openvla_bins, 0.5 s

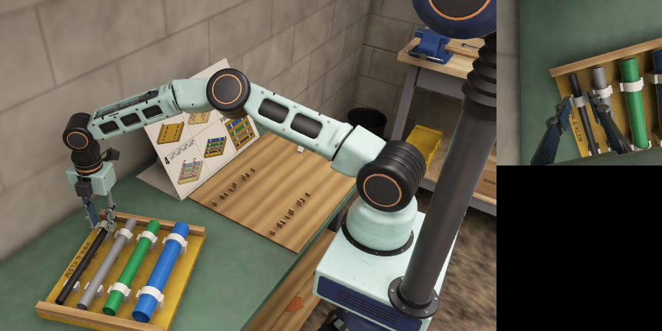R -378 146 1214, -2 79 61, 98 15 -16, 38. Base. Camera 943, 2 -79 -61

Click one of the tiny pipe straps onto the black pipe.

127 132 129 127 128 127 53 128 128 128
